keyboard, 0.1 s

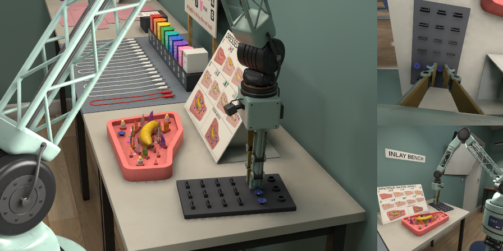R 171 809 1416, 0 100 0, -14 0 99, 22. Base. Camera 1653, 0 42 91, 100 0 0

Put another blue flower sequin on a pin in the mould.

> r5 x4
